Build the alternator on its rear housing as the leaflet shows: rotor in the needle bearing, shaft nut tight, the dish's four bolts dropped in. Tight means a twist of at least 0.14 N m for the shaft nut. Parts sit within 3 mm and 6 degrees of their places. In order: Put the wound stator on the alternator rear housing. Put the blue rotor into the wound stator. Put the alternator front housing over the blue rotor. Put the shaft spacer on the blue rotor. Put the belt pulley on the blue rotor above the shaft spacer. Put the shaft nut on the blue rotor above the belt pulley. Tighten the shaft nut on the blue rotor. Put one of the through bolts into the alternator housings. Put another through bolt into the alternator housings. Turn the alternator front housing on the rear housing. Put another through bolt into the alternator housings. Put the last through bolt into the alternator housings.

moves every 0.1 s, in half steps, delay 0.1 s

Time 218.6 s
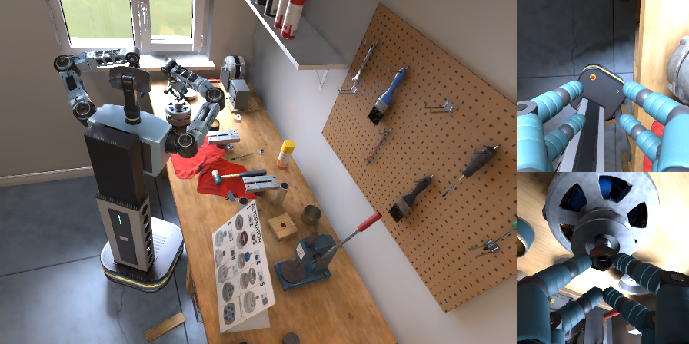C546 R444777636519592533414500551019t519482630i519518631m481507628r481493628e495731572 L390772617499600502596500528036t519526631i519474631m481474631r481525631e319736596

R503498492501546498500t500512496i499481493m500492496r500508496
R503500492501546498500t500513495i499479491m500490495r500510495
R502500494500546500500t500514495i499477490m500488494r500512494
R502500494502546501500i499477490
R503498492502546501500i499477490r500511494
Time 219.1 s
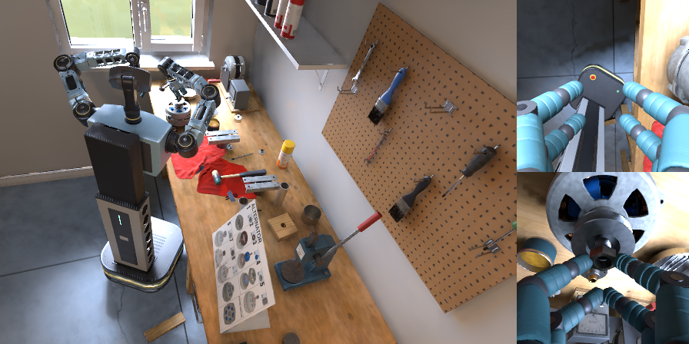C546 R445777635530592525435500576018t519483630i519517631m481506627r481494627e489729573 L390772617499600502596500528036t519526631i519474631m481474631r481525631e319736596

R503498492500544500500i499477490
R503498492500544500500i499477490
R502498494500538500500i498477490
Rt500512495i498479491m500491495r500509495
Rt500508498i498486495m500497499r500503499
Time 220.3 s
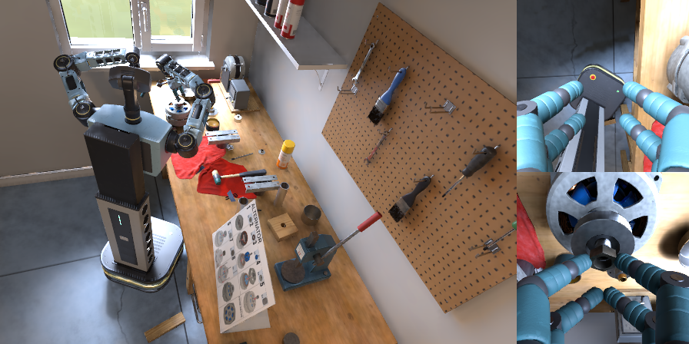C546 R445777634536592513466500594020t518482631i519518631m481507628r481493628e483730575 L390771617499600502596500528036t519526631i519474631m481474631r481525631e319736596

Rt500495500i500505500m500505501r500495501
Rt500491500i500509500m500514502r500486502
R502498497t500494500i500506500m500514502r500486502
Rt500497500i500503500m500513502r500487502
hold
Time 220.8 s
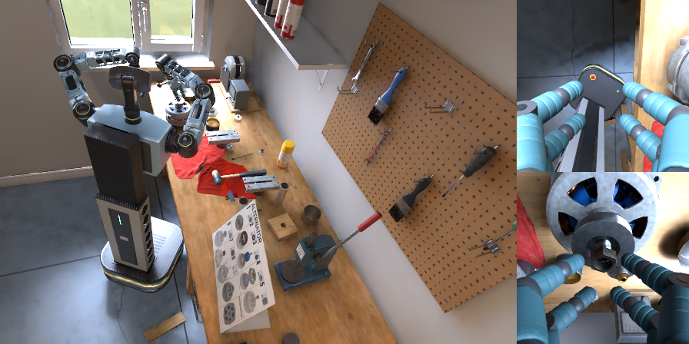C546 R445777634536592513466500594036t518474631i519526631m481518630r481482629e482731575 L390772617499600502596500528036t519526631i519474631m481474631r481525631e319736596

hold
Rm500502501r500497501
hold
Rm500501500
hold
R502496497
R502480497
R501464496500496500500e492482494
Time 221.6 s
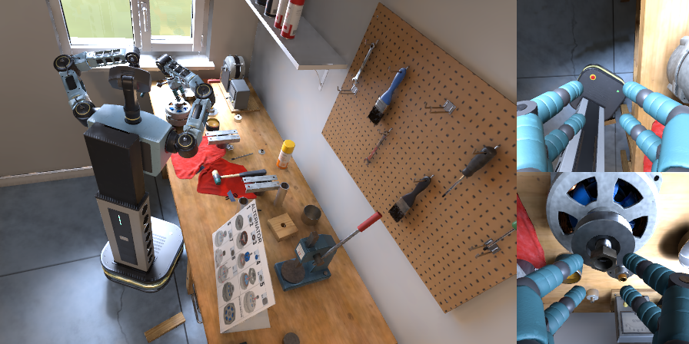C546 R445777634536592513466500594036t518474631i519526631m481526631r481474631e483730575 L390772617499600502596500528036t519526631i519474631m481474631r481525631e319736596

R498462496494478501500e496480492
R497470498490454503500
R496482499485432503500
R494490501482418504500
R493496499480412503500
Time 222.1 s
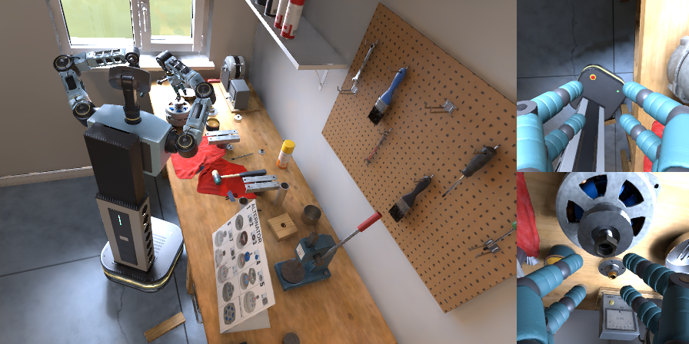C546 R445771634532593516448504585036t518474631i519526631m481526631r481474631e484728574 L389771617499600502596500528036t519526631i519474631m481474631r481525631e319736596

R492498501480410503500
R493498499479408504500e518508499
R492498501479408504500
R493498499479408504500
R492500501479408504500
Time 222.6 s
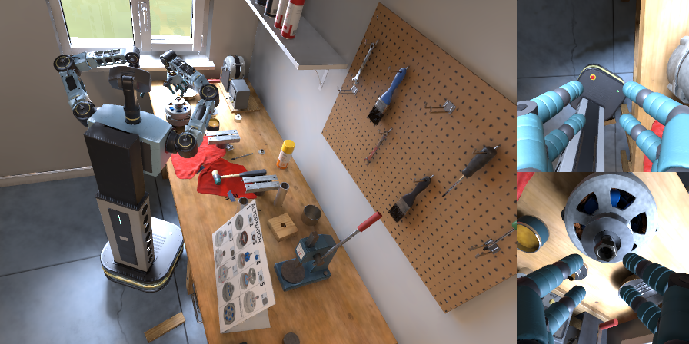C546 R442770635519597518407511536036t518474631i519526631m481526631r481474631e488729573 L390772617499600502596500528036t519526631i519474631m481474631r481525631e319736596

R493500502479408504500
R493500502479408504500
R492498501479408504500e488514509
R492498501479408504500
R492498501479406504500
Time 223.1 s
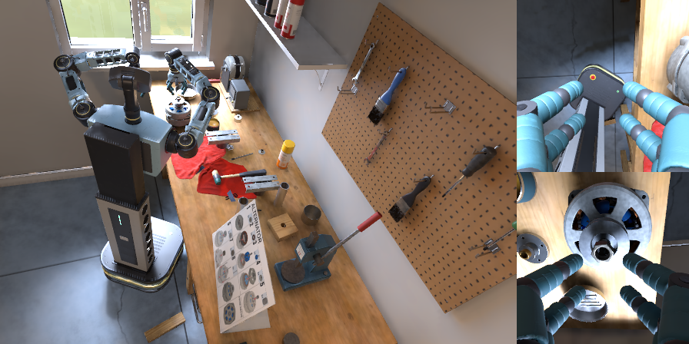C546 R440771635506599511405509470036t518474631i519526631m481526631r481474631e489733575 L390771617499600502596500528036t519526631i519474631m481474631r481525631e319736596

R492500501481412505500
R494500501488436503500
hold
R500500497
hold
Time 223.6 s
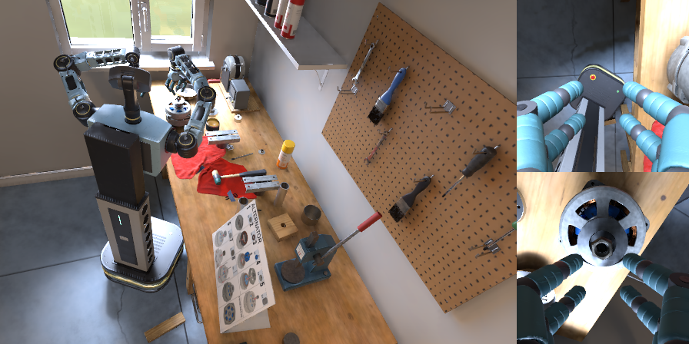C546 R439771636500600500433500426036t518474631i519526631m481526631r481474631e484735577 L390772618499600502596500528036t519526631i519474631m481474631r481525631e319736596

hold
hold
R501514496499500502500
R501528496
R502536497
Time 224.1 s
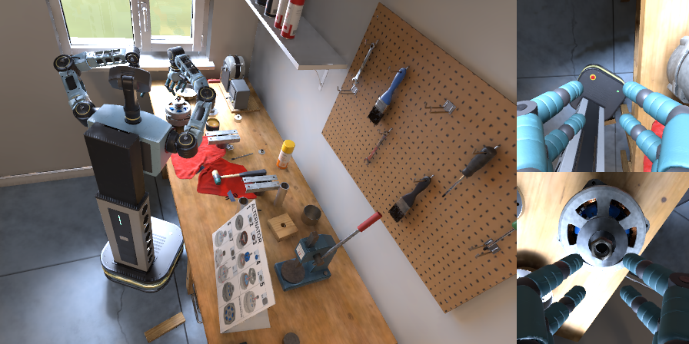C546 R438772636500600500434500425036t518474631i519526631m481526631r481474631e484736577 L390772617499600502596500528036t519526631i519474631m481474631r481525631e319736596

R502536497e505510504
R502532497
R501528496
hold
hold
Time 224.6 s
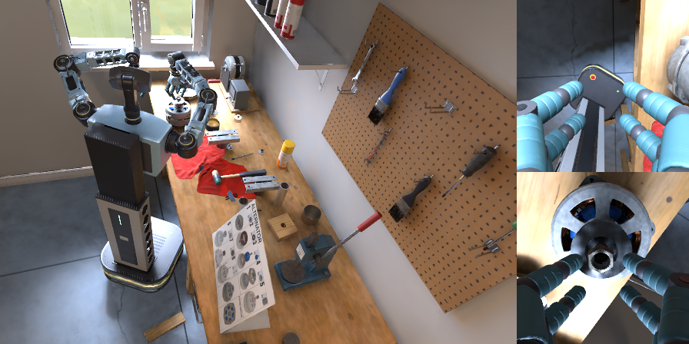C546 R438779636500600500434500425036t518474631i519526631m481526631r481474631e486738577 L390772617499600502596500528036t519526631i519474631m481474631r481525631e319736596

R502502497
hold
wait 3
Rt500512500i500488500m500489500r500511500
Rt500506499i500491498m500491498r500509498
Rt500503500i500496500m500497500r500504500
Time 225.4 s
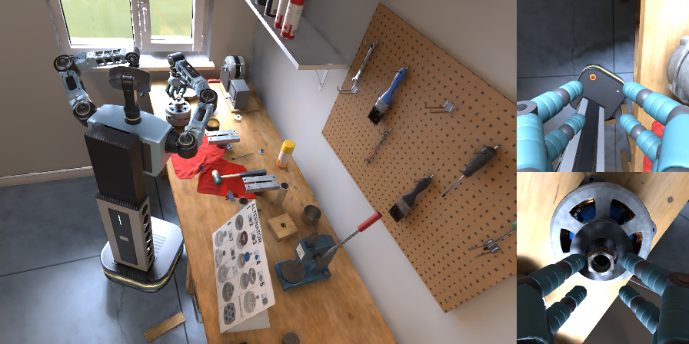C546 R438779636500600500434500425027t518479631i519522631m481522631r481478631e486739577 L390772617499600502596500528036t519526631i519474631m481474631r481525631e319736596

Rt500499500i500495500m500496500r500505500
Ri500497501
hold
Rt500503499i500496499m500497499r500504499
Rt500513495i500482492m500484493r500517492
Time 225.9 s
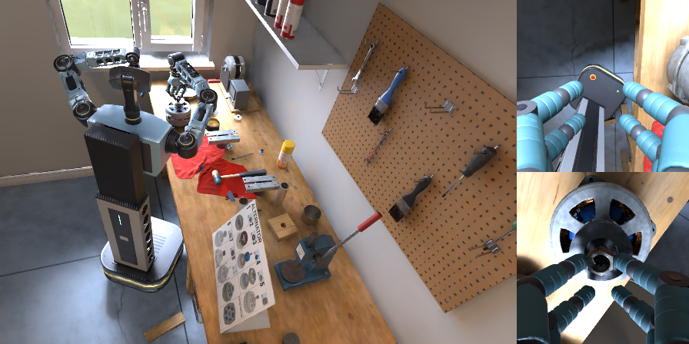C546 R438779636500600500434500425022t518479631i519517631m481516631r481484631e486739577 L390771617499600502596500528036t519526631i519474631m481474631r481525631e319736596

Rt500522491i500470484m500472485r500529484
Rt500525488i500465478m500469481r500531480
Rt500523489i500466479m500478485r500522485
Rt500524490i500465479m500477486r500522486
Rt500523490m500478486
hold
Ri500466480m500479487r500521487
R500500497t501522490i500467481r500520487
R503502500500520500500t501521491m500480488
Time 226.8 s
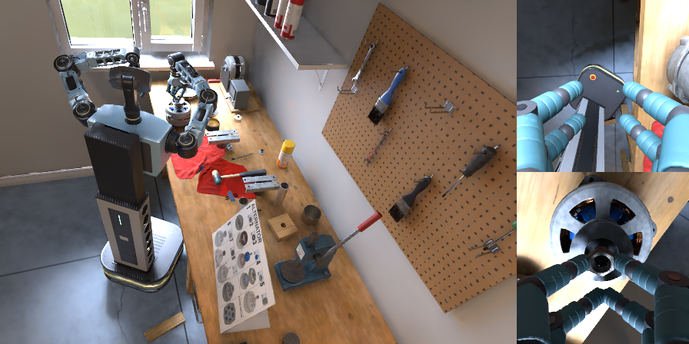C546 R438780636499600500434500425017t518482630i519516631m481506627r481496627e486739577 L390772617499600502596500528036t519526631i519474631m481474631r481525631e319736596

R508502503500556500500i500468482r500519488
R514500505500592500500t500521491m500481488
R518500506500612500500
R520500503500620500500e503492500
R523500500500622500500
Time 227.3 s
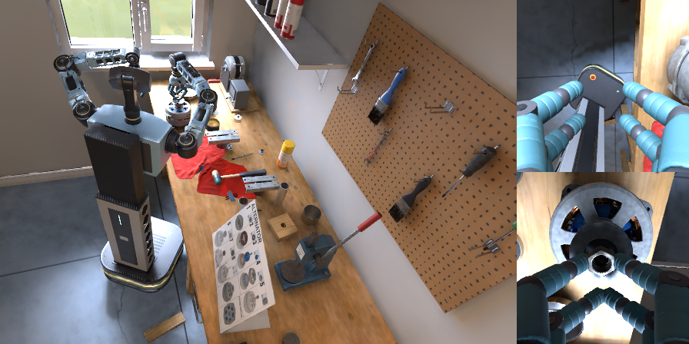C546 R440780637499600500406499465017t519482630i519516631m481506627r481496627e486739577 L390772617499600502596500528036t519526631i519474631m481474631r481525631e319736596

R521500496500622500500
R522500494500622500500
R520500490500622500500e514492495
R518500486500622500500
R518500483500622500500
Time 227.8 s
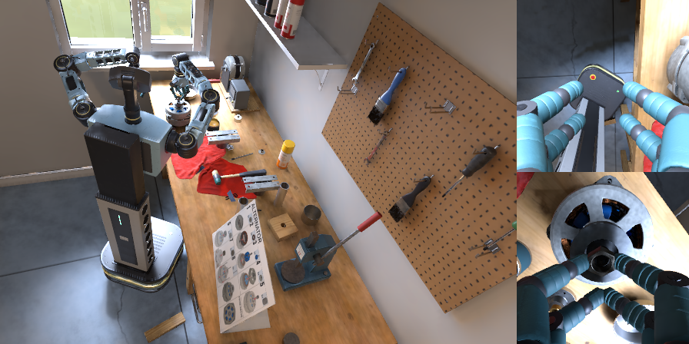C546 R444780637500600500413500549017t519482630i519516631m481506627r481496627e489738576 L390772617499600502596500528036t519526631i519474631m481474631r481525631e319736596

R515500481500622500500
R512500479500622500500e517490491
R507500478500622500500e515488491
R506500476497622500500t500520492i500469482m500481489r500518489e513486490
R501500476497622500500
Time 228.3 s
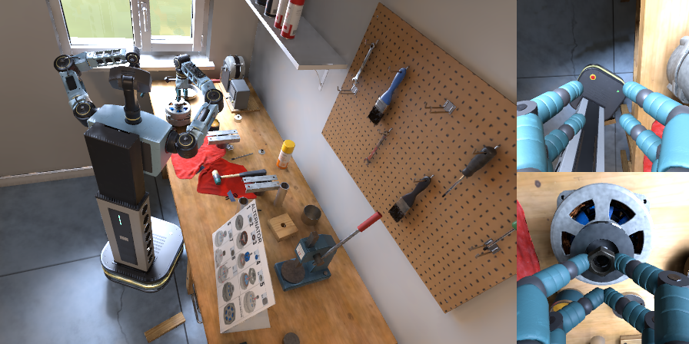C546 R447780634500600501481499598017t519482630i519516631m481506627r481496627e494735574 L390772617499600502596500528036t519526631i519474631m481474631r481525631e319736596

R498500476499622502500
R494500478500622500500
R492500478500622500500e502486494
R487500480498620499500e496484495
R485500483497622500500e491480495
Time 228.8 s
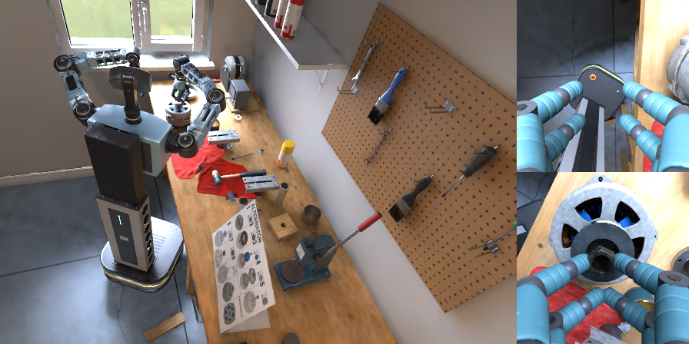C546 R446780630500600500563500578017t518482630i519516631m481506627r481496627e496733572 L390772617499600502596500528036t519526631i519474631m481474631r481525631e319736596

R483500487499622502500t500519492i500469483m500482489e488484499
R483500489500622500500
R481500493500622500500
R480500497500622500500
R480500500500622500500e478486503
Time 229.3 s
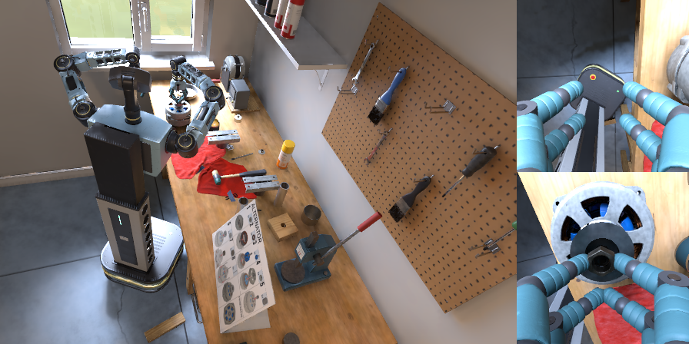C546 R442780628500600500600500502017t518482630i519516631m481506627r481496627e494729571 L390771617499600502596500528036t519526631i519474631m481474631r481525631e319736596

R483500502500600500500e479486501
R490500500500564500500
hold
hold
hold
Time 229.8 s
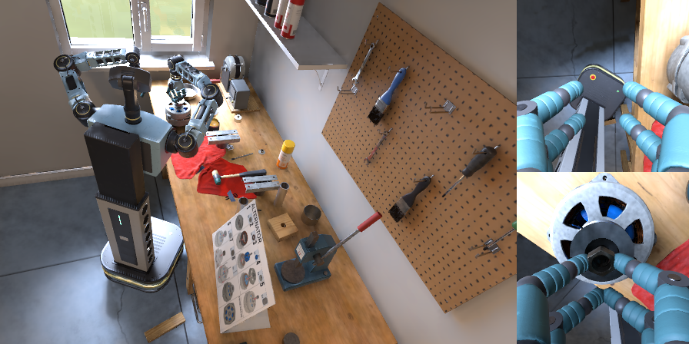C546 R440780628500600500587500451017t518482630i519516631m481506627r481496627e491727571 L390772617499600502596500528036t519526631i519474631m481474631r481525631e319736596

hold
R500496497
R500494497
hold
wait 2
R509494495502450501500t500514495i500476489m500486493r500513493
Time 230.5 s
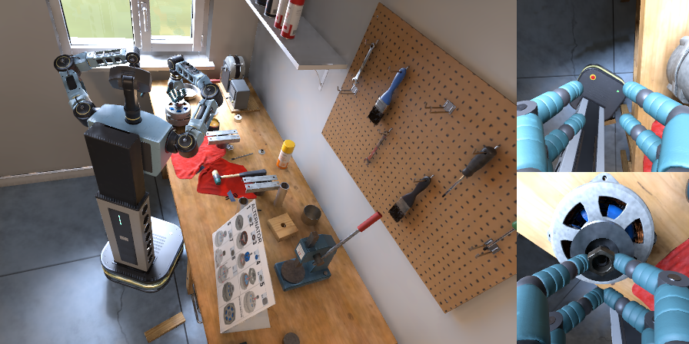C546 R440780629500600500587500451017t518482630i519516631m481506627r481496627e491727571 L390772618499600502596501528036t519526631i519474631m481474631r481525631e319736596

R516494492502402501500t500505499i500491497m500495498r500505498
R522494494502362501500t500499500i500501500m500501500r500499500e523520500
R524496498502348501500t500497500i500503500m500503500r500497500e520520500
R525496504500344500500t500496500i500504500m500504500r500496500e513520503
R522500507500342500500e508522506
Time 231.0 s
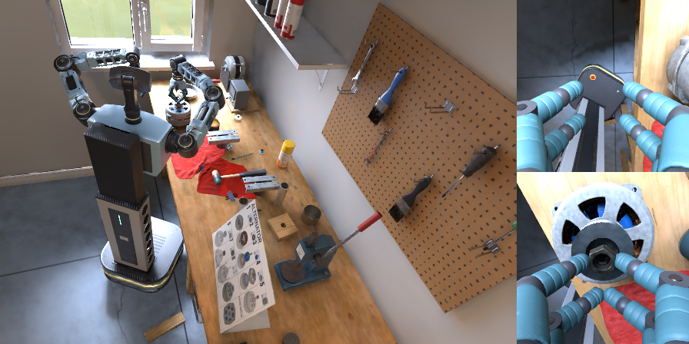C546 R443779628500600500599500512022t518480631i519519631m481508628r481493627e494729571 L390771617499600502596500528036t519526631i519474631m481474631r481525631e319736596

R520500513500342500500t500498500i500501499e502520507
R518500516500342500500t500501500
R513500520502344501500i500500499m500502500r500498500
R507500521502344501500t500501500i500501500m500508502r500491502
R500500523502344501500m500509502r500490502e479518514
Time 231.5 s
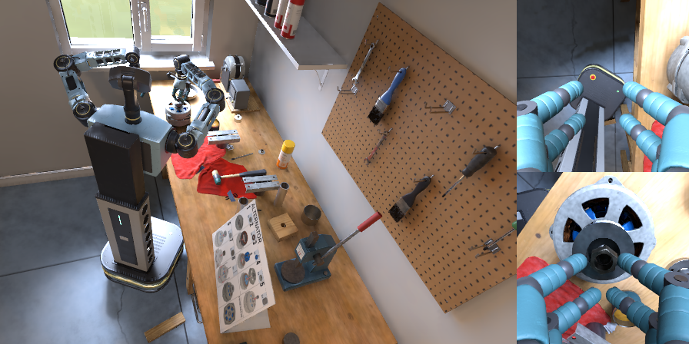C546 R446779631500600499532501595027t518478631i519521631m481511628r481490627e495733573 L390772617499600502596500528036t519526631i519474631m481474631r481525631e319736596

R494500521501342498500t500499500r500491502e472510514
R488500519501342498500m500505501
R485498516503342500500i500501500m500504501r500496501
R483498512502342501500m500503501r500497501
R479500507502342501500m500503501r500497501e474510510
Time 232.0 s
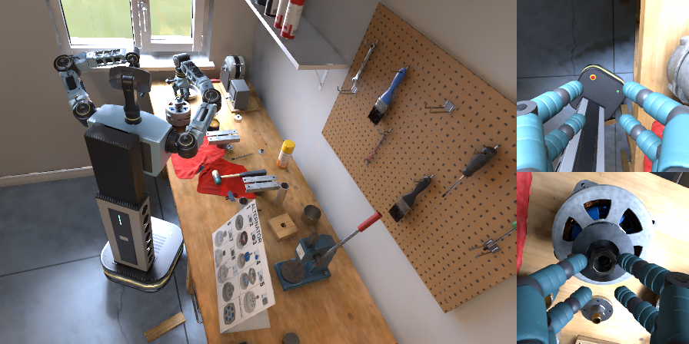C546 R445779636500600500429500571028t518478631i519522631m481520630r481480630e491736575 L390772617499600502596500528036t519526631i519474631m481474631r481525631e319736596

R478500503500344500500m500502501r500498501e474508508
R477500497503344500500e478502508
R476498492503344500500
R478498486502342501500
R482498481500342500500
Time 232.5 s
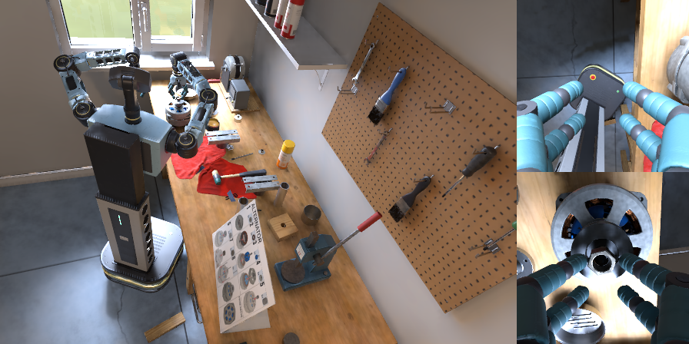C546 R440779637500600500405500468029t518477631i519523631m481523631r481478631e487738577 L390772617499600502596500528036t519526631i519474631m481474631r481525631e319736596

R487500477500342500500e502506501
R491500475500344500500e510506497
R495500474502344501500e514504498
R501498473502344501500e517504498
R505498474502350501500
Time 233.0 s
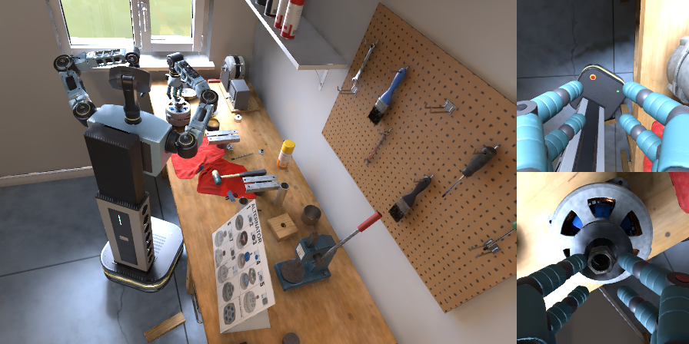C546 R437779633500600500488500401030t518477631i519523631m481523631r481477631e488740577 L390771617499600502596500528036t519526631i519474631m481474631r481525631e319736596

R506498479500392500500
R504498488500440500500
hold
R502500497
hold
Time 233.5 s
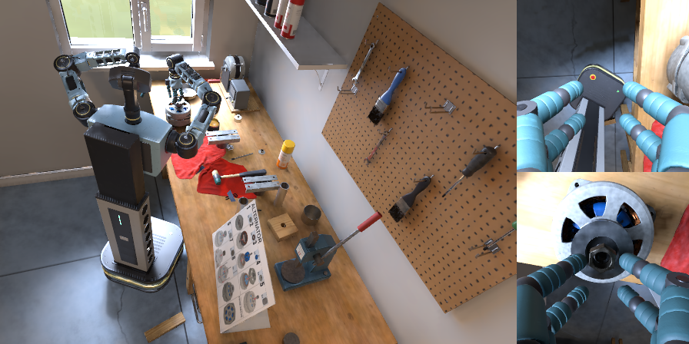C546 R438779630500600500554500416030t518477631i519523631m481523631r481477631e490741577 L390772617499600502596500528036t519526631i519474631m481474631r481525631e319736596

hold
Rt500504500i500496500m500496500r500504500
R502498497
Ri500496500m500496500r500504500
Rt500501500
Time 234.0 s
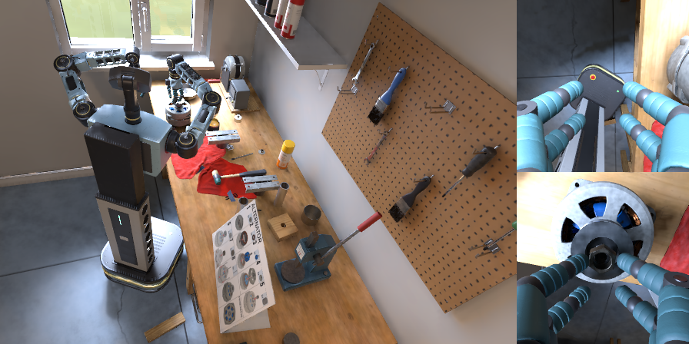C546 R438779630500600500555500416024t518480631i519520631m481520631r481480631e491741577 L390772617499600502596500528036t519526631i519474631m481474631r481525631e319736596

Rt500508498i500488496m500488496r500512496
Rt500514494i500478490m500478490r500522490
R500500500500526500500t500516493i500476489m500477489r500523489
R498498509500574500500t500516494i500477490m500484493r500515493
R496498515500616500500t500513496i500481493m500493498r500507498e478492506
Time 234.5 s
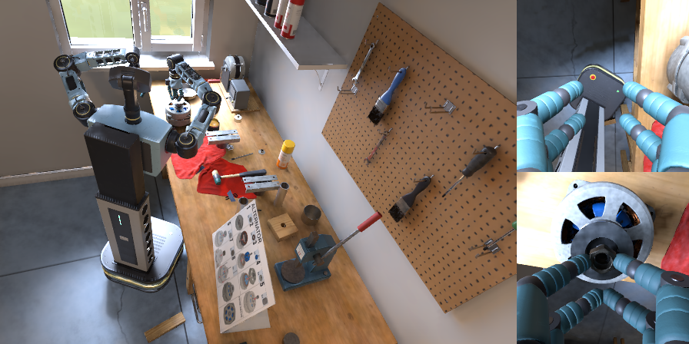C546 R438779630500600500549500413018t518482630i519517630m481506626r481495626e491741577 L390772617499600502596500528036t519526631i519474631m481474631r481525631e319736596

R500498520500642500500t500512497i500483494m500495499r500505499e480490503
R504498521500652500500t500510497i500484495m500496499r500504499e480490503
R510498520500654500500t500508498i500487496m500499500r500501500e482492504
R514500518501656498500t501506498i500491497m500502501r500498501e486496502
R519500515501656498500t501504499i500493498m500504502r500495502e490494503
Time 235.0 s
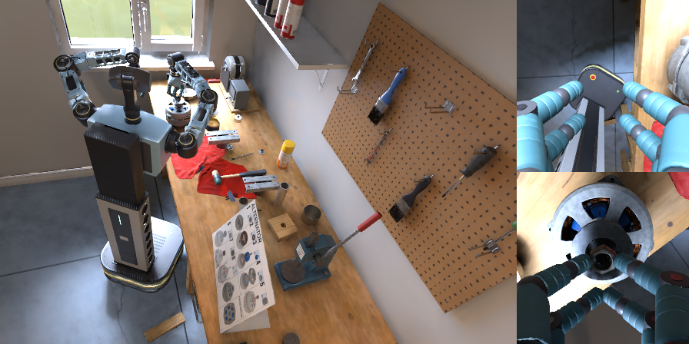C546 R438779635499600499453499412019t518482631i519518631m481507627r481494627e487739577 L390772617499600502596500528036t519526631i519474631m481474631r481525631e319736596

R523500510500656500500t501503499i500495498m500506502r500494502e500496500
R524500506500656500500t500502500i500497499m500506502r500494502e505494496
R526500500500654500500m500506501r500495501
R526500495500654500500t500501500i500498499m500504501r500496501
R525500491500656500500
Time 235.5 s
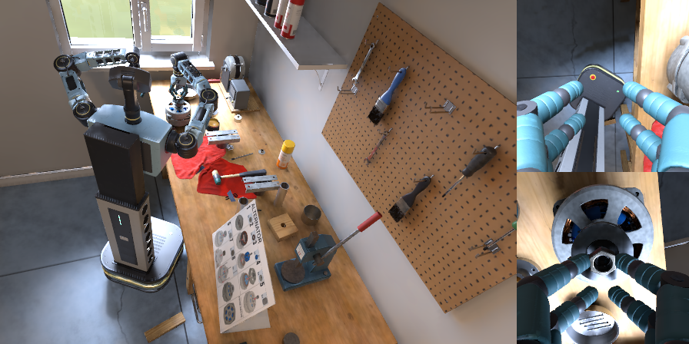C546 R442779637500600500400500503021t518481631i519518631m481514630r481487630e487738577 L390772617499600502596500528036t519526631i519474631m481474631r481525631e319736596

R523498487500656500500t500503499i500496499r500499500e522492492
R521498483500656500500t500504498i500493498m500497499r500502499e523488490
R517498478500656500500t500505498i500492498m500496499r500504499e524486488
R512500474500656500500t500506498i500491497m500495498r500505498e523486487
R506498472499656502500t500507498i500489497m500495498r500506498e520486487
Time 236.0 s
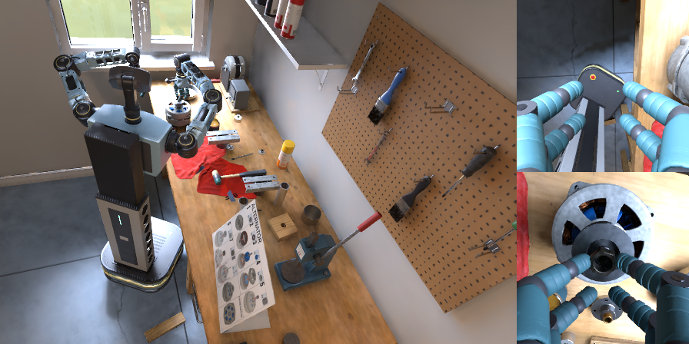C546 R446779635500600500458500591020t518482631i519519631m481513629r481487629e492736575 L390772617499600502596500528036t519526631i519474631m481474631r481525631e319736596

R504498472499656502500t500506498i500490497r500504499e516486489
R496498472499654502500m500498500r500502500e510484490
R491498475500654500500t500505499i500492498m500501501r500499501e505482491
R487498477500656500500t500504499i500493498m500502501r500497501e496480495
R485498481500656500500t500503499i500494498m500503501r500496501e492482497
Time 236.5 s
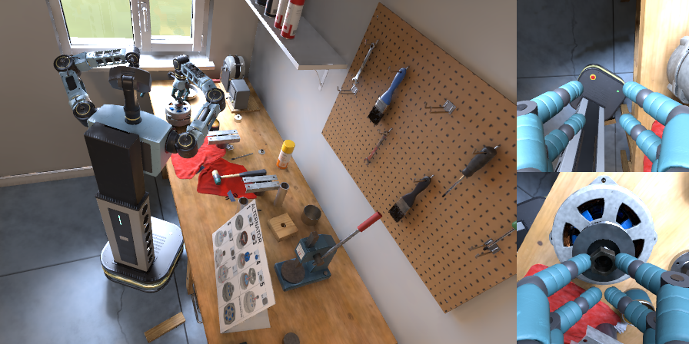C546 R446779630500600500561500579020t518482631i519518631m481509629r481491628e496733572 L390772618499600502596500528036t519526631i519474631m481474631r481525631e319736596

R481500485499656502500t500502499i500496499m500504501r500496501e487480497
R479500488499656502500i500497499m500505501r500496501
R476498494499656502500i500496499m500503501
R481498498500630500500t500505499i500493498m500498500r500502500
R488498499500582500500t500508498i500488497m500493498r500507498
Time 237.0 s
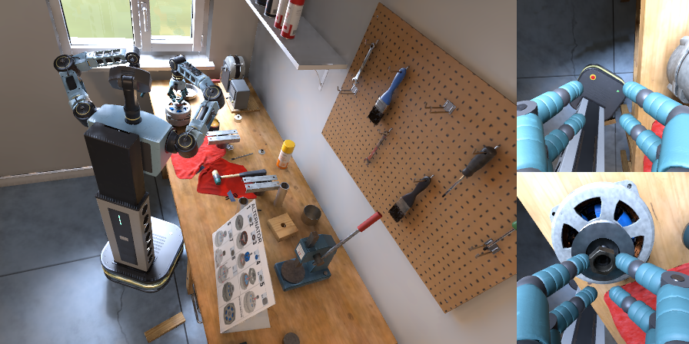C546 R441779628500600500598500481021t518481631i519519631m481514630r481486630e494728571 L390772617499600502596500528036t519526631i519474631m481474631r481525631e319736596

Rt500509498i500487496m500492497r500508497
hold
Rt500506498i500491497m500500499r500501500
Rt500505499i500493498m500504502r500496502
R501498496500492500500t500503499i500496499m500503502
R509498495500452500500t500501500i500498500m500500501r500499500
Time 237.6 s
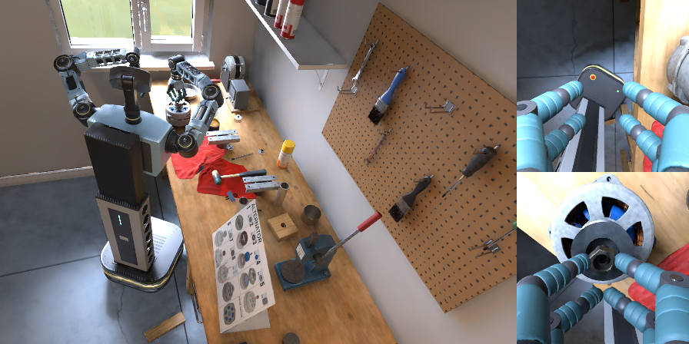C546 R440779629500600500590500457020t518482631i519518631m481509628r481492628e492728571 L390772618499600502596500528036t519526631i519474631m481474631r481525631e319736596

R516500492500404500500t500499500i500501500m500499499r500501499e513510500
R524500496500368500500t500497500i500503500m500501499r500500499e517516501
R526500500500352500500t500495499i500505499m500504499r500497499e517518501
R525498504502346501500t500495499i500505499m500510501r500491501e515522504
R523500510502344501500t500496500i500503500m500510502r500489502e508520506
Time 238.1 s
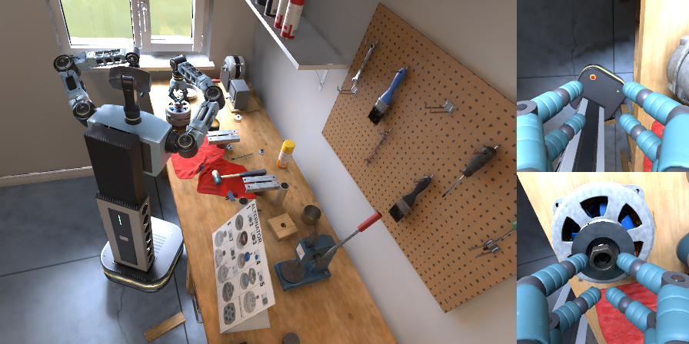C546 R443779628500600500598500518026t518479631i519521631m481510628r481490628e495730571 L390771617499600502596500528036t519526631i519474631m481474631r481525631e319736596

R520498513502344501500t500500501i500501500m500509502r500490502
R515500517500344500500i500499500m500506502r500493502
R510500520500344500500i500499500
R506500522501344498500e482518514
R500500523503346500500e480514513
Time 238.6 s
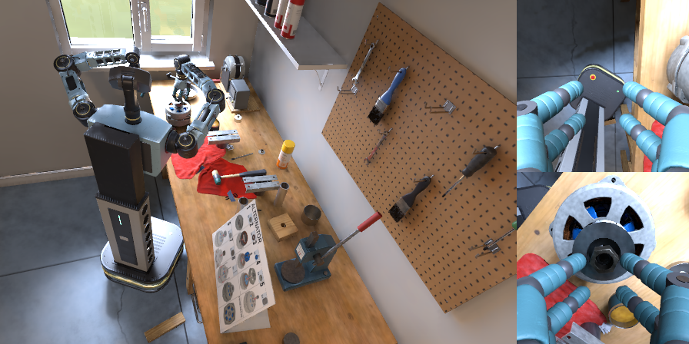C546 R447779631499600499528501596031t518477632i519524631m481521630r481478630e495734573 L390771617499600502596500528036t519526631i519474631m481474631r481525631e319736596

R494498521502346501500m500501500e475512513
R489498517500344500500e473514512
R486498515500344500500e470512512
R481500511503344500500e472510514
R479500507502344501500e474510510
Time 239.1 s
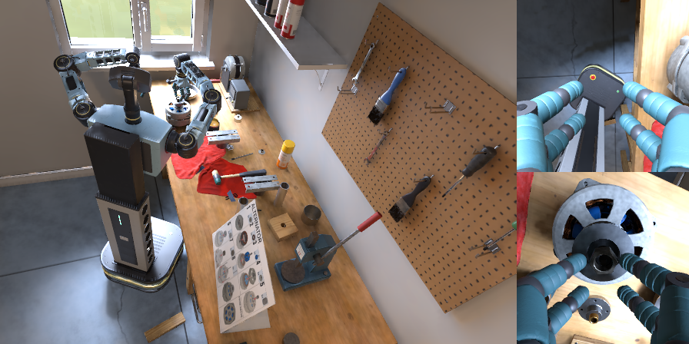C546 R445779636500600499427500568030t518477632i519523631m481523631r481478631e491737575 L390771617499600502596500528036t519526631i519474631m481474631r481525631e319736596

R476500502502344501500e475508509
R475498496502344501500e478506508
R477500490503346500500
R480500487503346500500
R483500482501344498500
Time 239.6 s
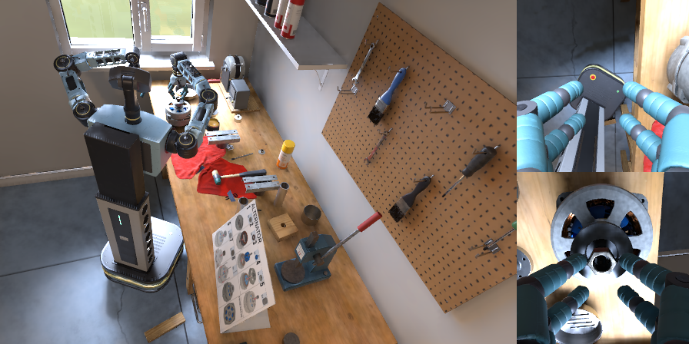C546 R440779637499600500406499465030t518477632i519523631m481523631r481478631e487738577 L390772617499600502596500528036t519526631i519474631m481474631r481525631e319736596

R487498477500344500500e502506501
R491498475500344500500e510506497
R495498474500346500500e511504499
R501500473500346500500e519508495
R505500474500354500500e522510494
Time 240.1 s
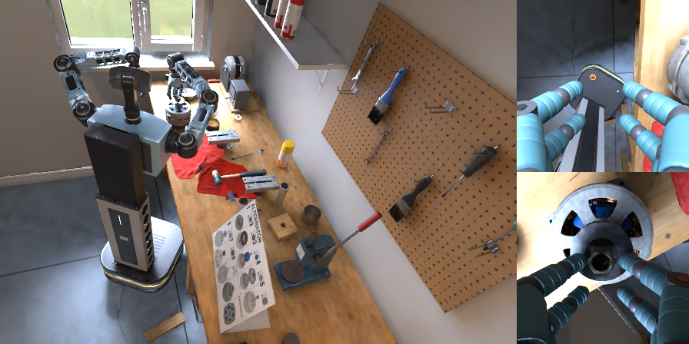C546 R438779633500600500489500401030t518477632i519523631m481523631r481478631e488740577 L390772617499600502596500528036t519526631i519474631m481474631r481525631e319736596

R506500479500394500500e515506497
R506498489500440500500
hold
hold
hold
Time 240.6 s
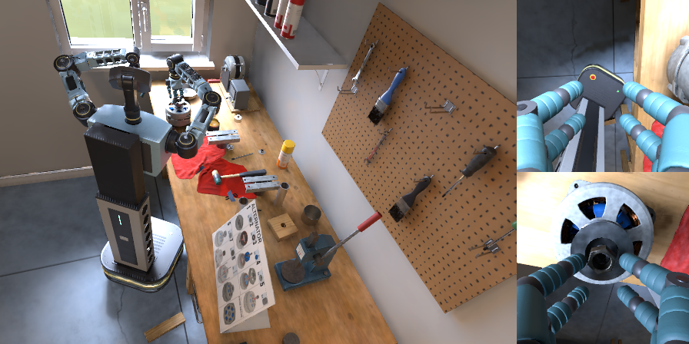C546 R438779630500600500555500416030t518477632i519523631m481523631r481478631e491741577 L390772617499600502596500528036t519526631i519474631m481474631r481525631e319736596

hold
R501500496t500505499i500495500m500496500r500504500
hold
Rm500496500
R501498496i500497499m500498499
Rt500509497i500487495m500488496r500512496
